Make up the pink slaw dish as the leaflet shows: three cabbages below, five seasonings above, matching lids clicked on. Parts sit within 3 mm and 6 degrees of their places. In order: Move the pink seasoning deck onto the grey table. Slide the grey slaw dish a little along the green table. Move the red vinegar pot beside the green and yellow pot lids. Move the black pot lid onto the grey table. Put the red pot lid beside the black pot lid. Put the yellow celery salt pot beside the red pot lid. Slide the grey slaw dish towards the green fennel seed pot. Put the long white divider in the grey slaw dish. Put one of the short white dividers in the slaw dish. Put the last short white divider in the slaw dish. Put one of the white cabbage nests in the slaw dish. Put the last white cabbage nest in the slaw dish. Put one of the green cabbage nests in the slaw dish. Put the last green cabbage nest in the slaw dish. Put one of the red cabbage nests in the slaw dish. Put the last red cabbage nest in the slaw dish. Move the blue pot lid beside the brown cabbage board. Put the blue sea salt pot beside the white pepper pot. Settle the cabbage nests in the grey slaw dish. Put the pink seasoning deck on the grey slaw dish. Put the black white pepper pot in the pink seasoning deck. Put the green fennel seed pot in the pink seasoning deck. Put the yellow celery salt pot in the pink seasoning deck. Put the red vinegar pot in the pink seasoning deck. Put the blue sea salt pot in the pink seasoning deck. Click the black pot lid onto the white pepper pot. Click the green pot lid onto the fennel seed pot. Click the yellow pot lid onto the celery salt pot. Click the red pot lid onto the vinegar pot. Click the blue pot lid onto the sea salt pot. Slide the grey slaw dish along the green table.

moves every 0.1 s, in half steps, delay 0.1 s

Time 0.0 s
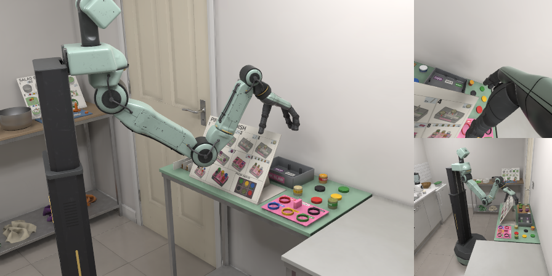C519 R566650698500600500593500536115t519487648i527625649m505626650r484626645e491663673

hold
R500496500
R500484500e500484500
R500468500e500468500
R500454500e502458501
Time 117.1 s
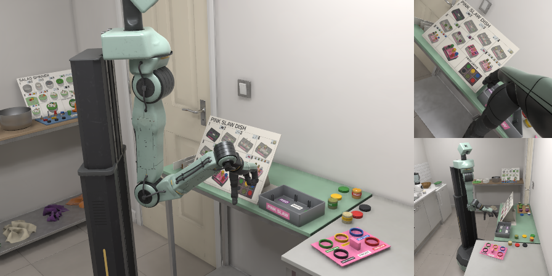C519 R528697654509599512552485584115t519487647i531625649m508626650r487549580e442689644

R500474500e500472500
R500460500e500462500
R500450500e504460499
R500448500e506460499
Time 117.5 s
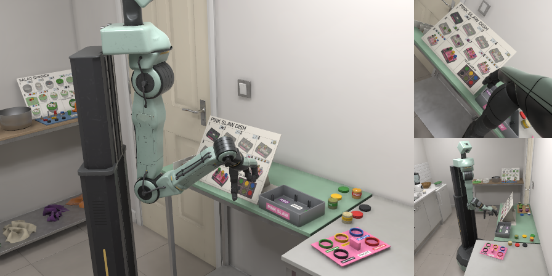C519 R528691654509599512552485584115t519487647i531625649m508626650r487549580e443684644

R500458500e500460500
R500462500e498460500
R500462500e500460500
R500462500e500460500
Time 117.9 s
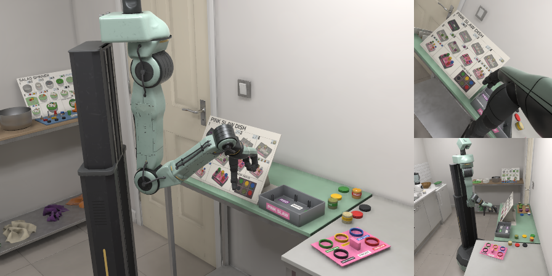C519 R528681654509599512552485584115t519487647i531625649m508626650r487549580e443674643

R500470500e494460503
R500484500e492470503
hold
hold
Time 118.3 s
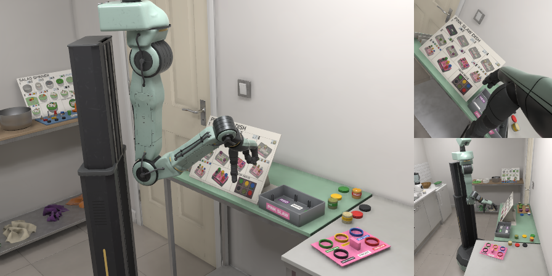C519 R528674654509599512552485584115t519487647i531625649m508626650r487549580e442666644

hold
hold
hold
hold
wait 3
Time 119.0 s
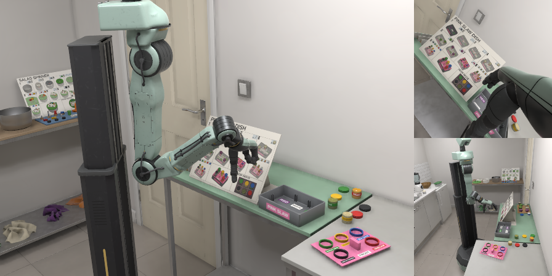C519 R528674654509599512552485584115t519487647i531625649m508626650r487549580e442666644

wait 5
B500500498
B499500493
B498500486
B497500479
B497500472
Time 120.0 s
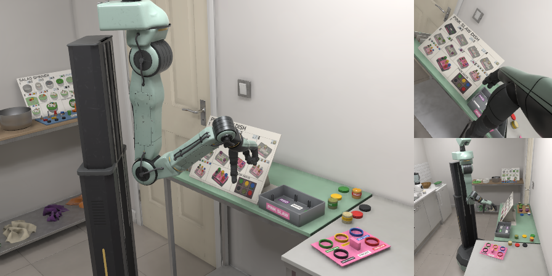C519 R528675652509599512554485583115t519487647i531625649m508626650r487549580e442666643

R500500498 B496500466
B495500459
B495500454
B494500450
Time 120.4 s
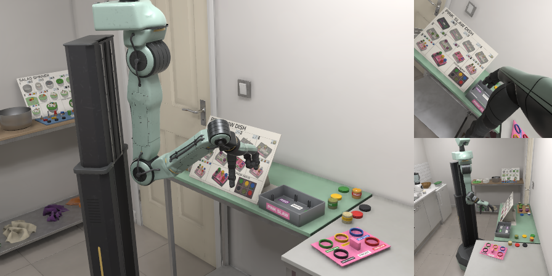C519 R527675641511599511563485576115t519487647i531625649m508626650r487549580e440666643

B494500445
B494500442
B493501438
B493501436
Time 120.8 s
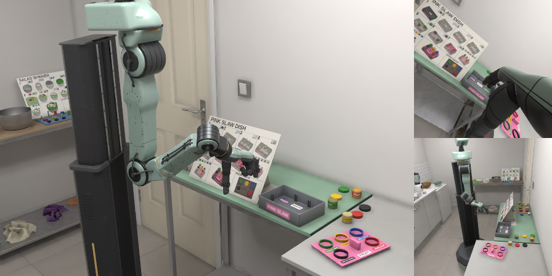C519 R523674625512599509575485564115t519487647i531625649m508626650r487549580e438666641

B493501436
B493501435
B493501436
B494501438
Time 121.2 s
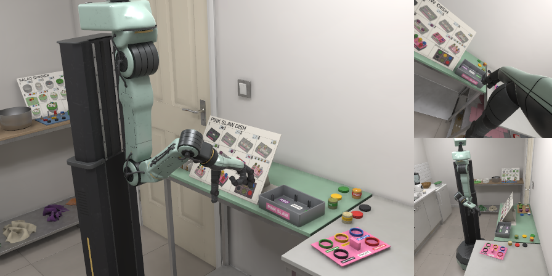C519 R514674608514599506587485548115t519487647i531625649m508626650r487549580e434666641

B494501440
B494501442
B494501447
B495501452
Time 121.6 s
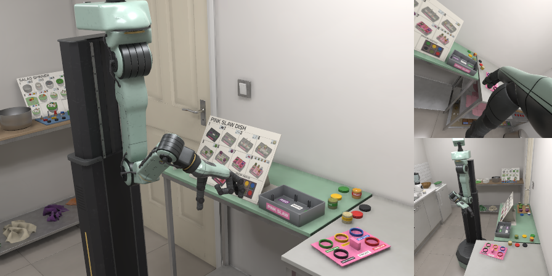C519 R503675593515599504594485530115t519487647i531625649m508626650r487549580e431666641

B496501457
B497501462
B497501468
B498501475
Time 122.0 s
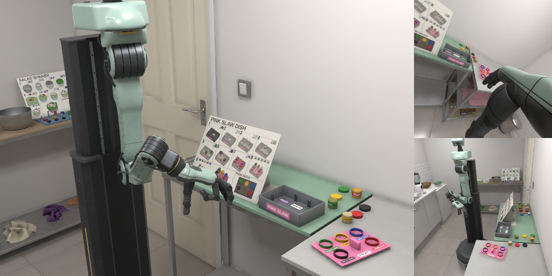C519 R494674584515599502597485518115t519487647i531625649m508626650r487549580e429666641

B499501483
R501500501 B499501490
B498501496
B492501502
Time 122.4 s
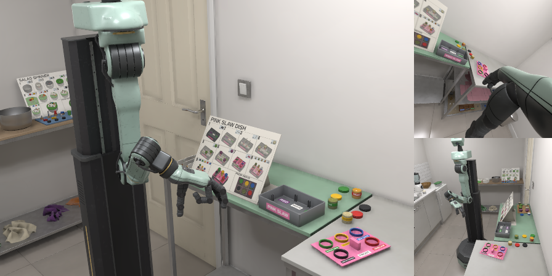C519 R490675581515599501598485512115t519487647i531625649m508626650r487549580e428666642

B483501506
B472500513
B463500520
B456499523
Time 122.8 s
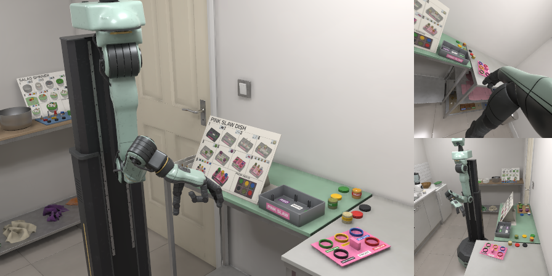C519 R484675588515599501598485512115t519487647i531625649m508626650r487549580e421666651

B451498525
B446498525
B443498523
R498498501 B442497523
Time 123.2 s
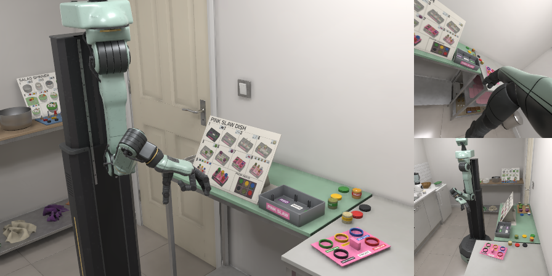C519 R475675607515599501597485517115t519487647i531625649m508626650r487549580e410666665

B443497522
B445497519
B450497516
B456498512
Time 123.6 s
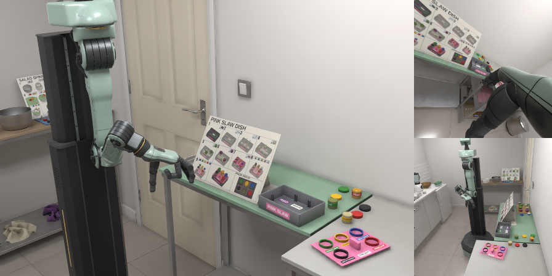C519 R462674631515599502596485523115t519487647i531625649m508626650r487549580e393666684

B464498508
B473498507
B482498503
B492498499
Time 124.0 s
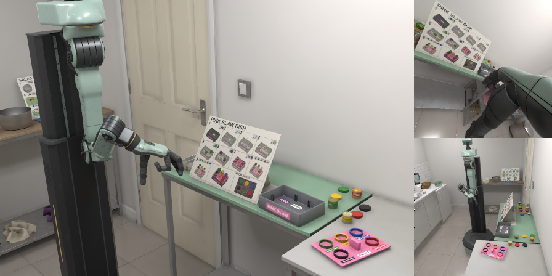C519 R452674646515599503595484526115t519487647i531625649m508626650r487549580e382666697

R502502496 B499498501
B501498508
B501498517
B501498525
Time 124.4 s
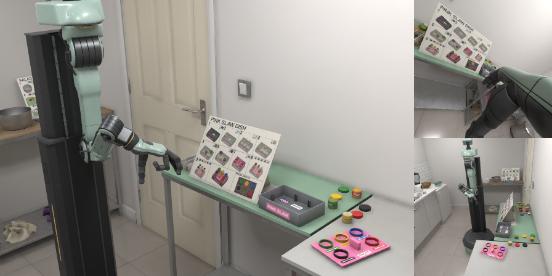C519 R452675648515599503595485528115t519487647i531625649m508626650r487549580e381666698

B501498531
R501500502 B502498537
B502498543
R502500499 B502498549
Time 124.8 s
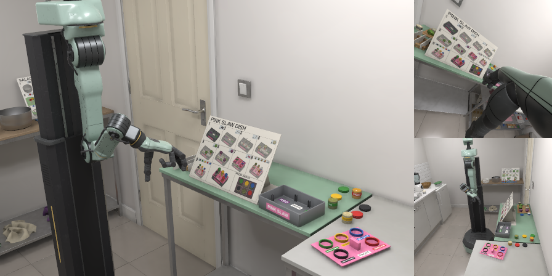C519 R456674655515599504592485536115t519487647i531625649m508626650r487549580e381666699

B503498554
B503498558
B503498561
B503498563
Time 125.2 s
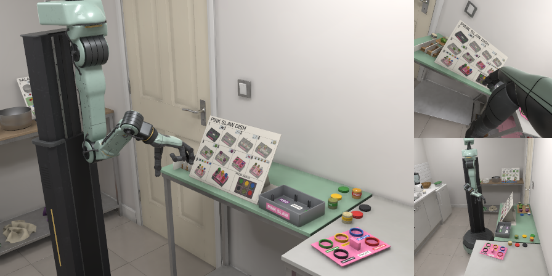C519 R464674669514599507585485550115t519487647i531625649m508626650r487549580e383666700

R500500500 B504498566
B504498567
B504498568
B503498567
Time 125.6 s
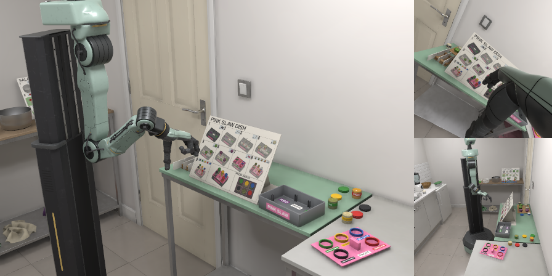C519 R469674687512599509574485566115t519487647i531625649m508626650r487549580e384666701

B503498566
B504498563
B504498560
B503498557
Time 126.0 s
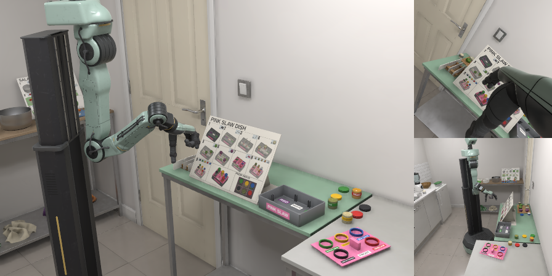C519 R471674706510599511559485579115t519487647i531625649m508626650r487549580e385666703

B502498552
B502498546
B503498539
B503498533
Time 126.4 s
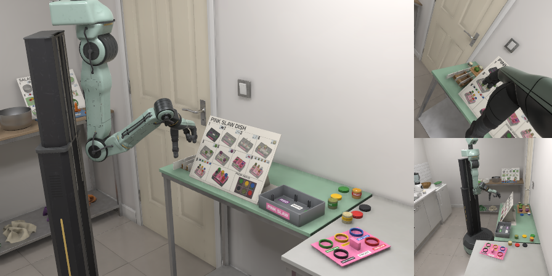C519 R470674722508599513545485588115t519487647i531625649m508626650r487549580e385666705

B502498528
B501498520
B501498511
R499500497 B502498504
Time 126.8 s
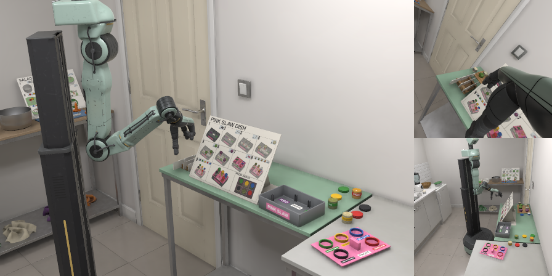C519 R468675730507599514537485591115t519487647i531625649m508626650r487549580e385666705

hold
R503500499
hold
hold
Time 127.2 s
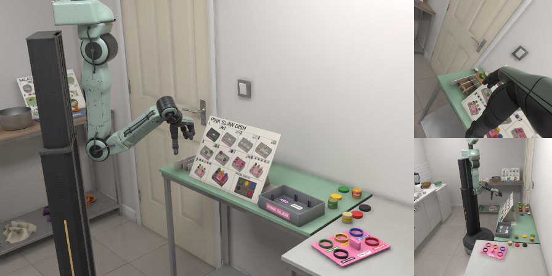C519 R468675731507599514537485592115t519487647i531625649m508626650r487549580e385666706

hold
B500500500
hold
hold
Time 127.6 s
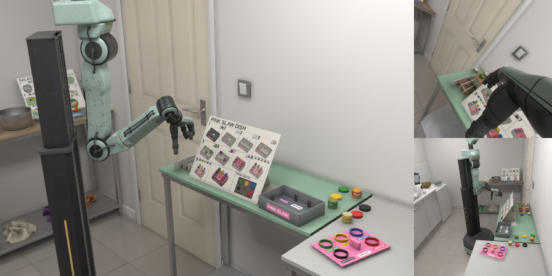C519 R468674731507599514537485592115t519487647i531625649m508626650r487549580e385666706

hold
hold
hold
hold
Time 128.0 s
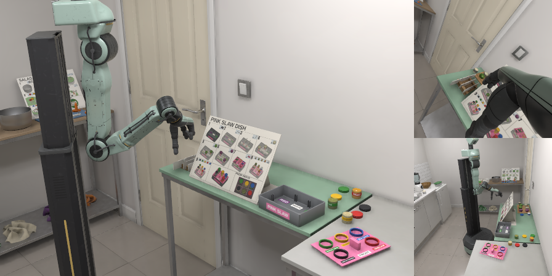C519 R468674731507599514537485592115t519487647i531625649m508626650r487549580e385666706

hold
hold
hold
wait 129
R496508518499490496500t500506501i500496501m500499500
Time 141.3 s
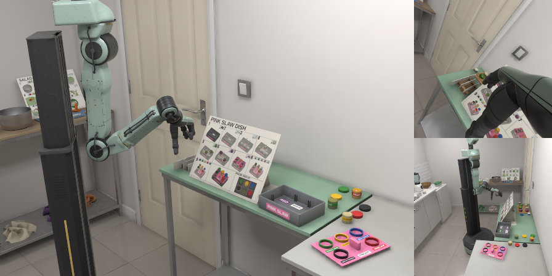C519 R468674731507599514537485592115t519487647i531625649m508626650r487549580e385666706

R492516537501478492500t500509501i500492501m500495500
R492522550501472490500t500511501i500489501m500492500
R492524556499468489500t500511500i500489500m500490500
R494526559500466487500t500511500i500490500m500489500
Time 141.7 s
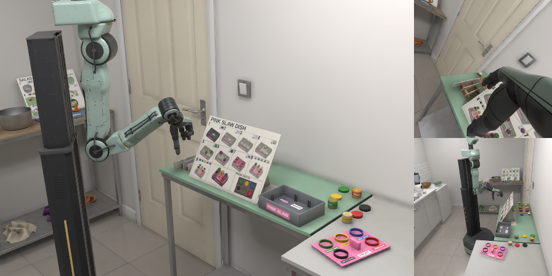C519 R467678738510598515523483596104t520496649i531617650m508621650r487549580e384666705

R496526560502466488500t500511500i500490500m500489500
R498524558502466488500t500511500i500490500m500489500
R500524559502466486500t500511500i500489500m500489500
R503526558502466488500t500511500i500489500m500489500
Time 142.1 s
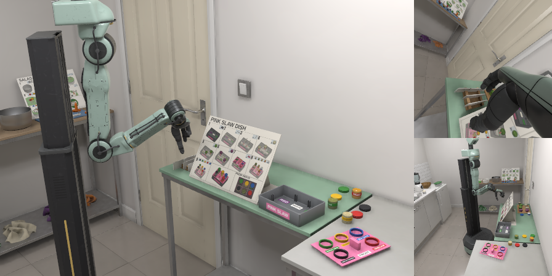C519 R467683751515597517495484599077t520510649i530603650m508607650r487549580e387666703

R504526558502466488500t500510500i500489500m500489500
R507526557502466488500t500509500i500489500m500489500
R509526557502466488500t500508500i500489500m500489500
R511526558502466488500t500509500i500489500m500489500
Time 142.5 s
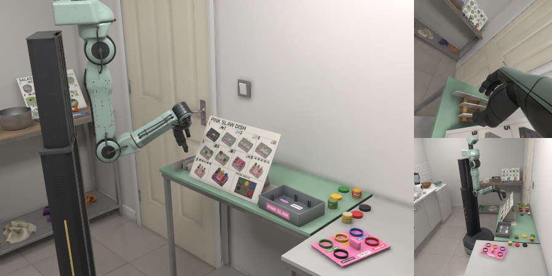C519 R468689764519596521468486594050t520522649i530589650m508593650r487549580e394667703

R513524557502466488500t500509500i500489500m500490500
R516524555502466488500t500510500i500489500m500490500
R518524554502468488500t500510500i500495500m500489500
R516520547501472490500t500506500i500495500m500495500
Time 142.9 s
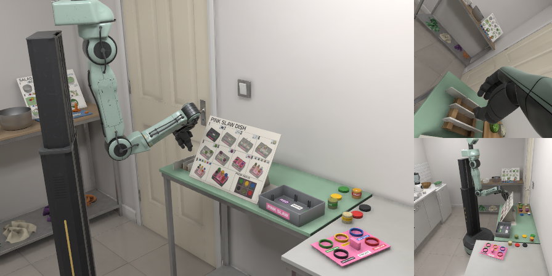C519 R471695777521594527443490582026t520533649i531575650m508580650r487549580e404666707

R512514535501478492500t500503500m500495500
R507508517t500501499m500499499
R501502504501498498500t501509497i499495498m500494498r500500498
Rt500502500i500500499m500498500r500499500
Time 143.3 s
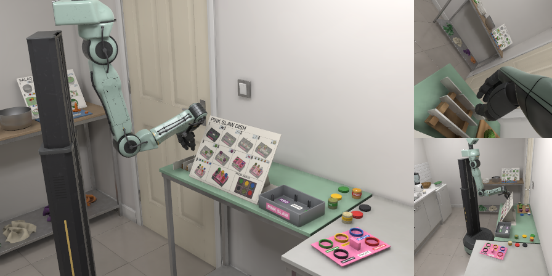C519 R474699786522593530430494571013t520539649i531571650m508572650r487549580e411665712

Rt500505499i500497499m500498499r500500499
Rt501510497i499495499m500496498r500500497
Rt499498501i500502501m500501501r500500501
Rt500499501i500502501m500500501r500500501
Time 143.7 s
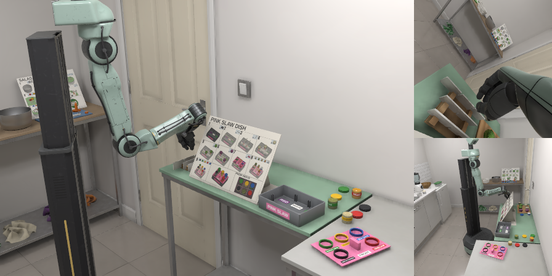C519 R474698785523593530430494571002t520547647i530567649m508569648r487549578e411665711

Rt499493503i501505502m500503502r500500502
hold
Ri500501500
R500504500t500499500
R494518504
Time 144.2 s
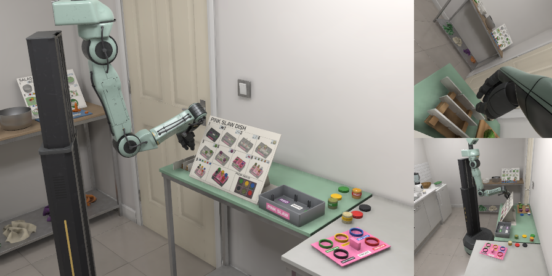C519 R474698785523593530430494571010t520542649i530571650m508570650r487548579e411665711

R489534507
R489544507
R490546505
R495540503
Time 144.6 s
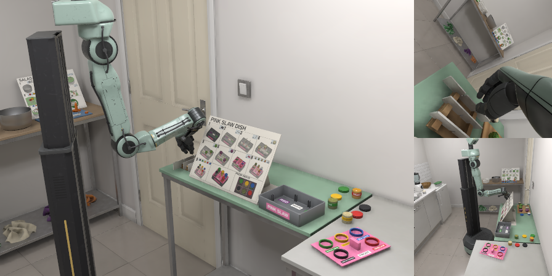C519 R472707787523593530430494571010t520542649i530570650m508570650r487549579e409666711

R497532501
R498518499
R500506500
hold
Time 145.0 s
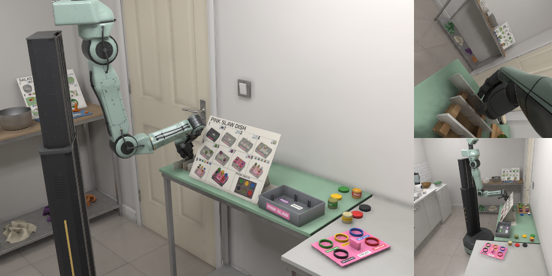C519 R471712787523593530430494571010t520542649i530570650m508570650r487549579e408666710

hold
Rt500502500i500498500m500498500
Rt500505500i500495500m500495500
Rt500505500
Rt500505500i500495500m500495500
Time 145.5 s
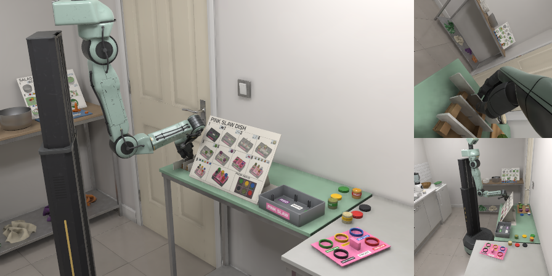C519 R471713787523593530430494572004t520545649i530567650m508567650r487549579e408666710

R500496500i500495500m500495500
R499474497t501509497i499496498m500496498r500500499
R496450492502502501500t502519492i498492496m499493495r500500496
R486428477502510501500t503526489i498490495m499490494
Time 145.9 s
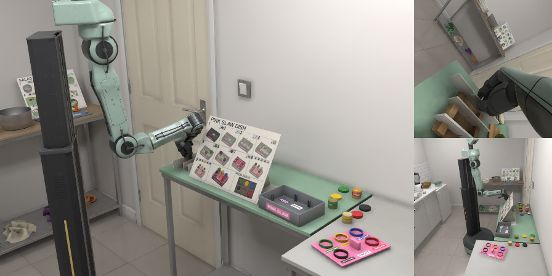C519 R471708787523592531431494572000t520546649i530564650m508565650r487549579e408666710

R475414460500516500500i498489495m499490494r500500496
R465416447500520500500i498488495m499489494r500500497
R458426436500522500500r500500497
R456432429499522502500r500501497
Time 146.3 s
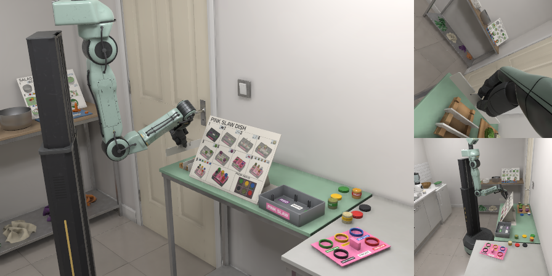C519 R465690777527592528440493580000t520548648i531565649m507565649r487549574e400667706

R459434426499520502500
R464440421499518502500r500501497
R479448415499520502500
R512464416500526500500r500501497
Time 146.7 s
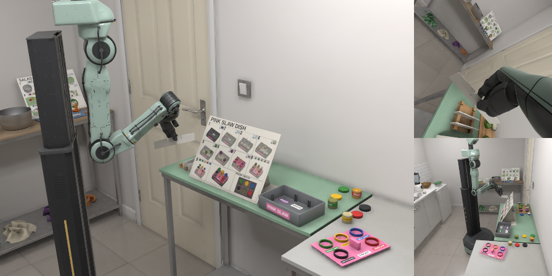C519 R456676760531592525453492588000t520548648i531564649m507565649r487550570e387666701

R547484420498534499500
R569498428496536499500
R581506431496534499500m500489495r500501499
R585508431498532499500
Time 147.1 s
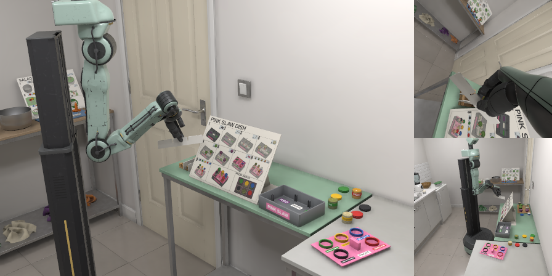C519 R467673742536592516476492597000t520548648i531564649m507565649r486551568e385666703

R584508428499530497500
R582508428497528497500
R580508427497526497500
R583506426499522497500
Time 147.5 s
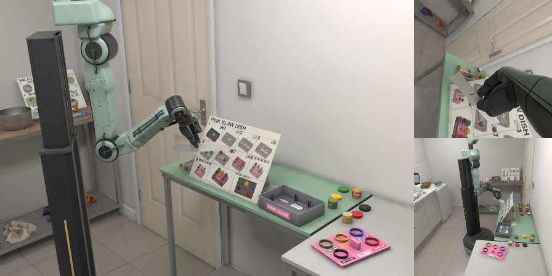C519 R485674726539592508497492600000t520548648i531564649m508565650r486551567e395667704

R583506426498522499500
R583510426496522499500
R583510426497520497500
R582510428499520497500
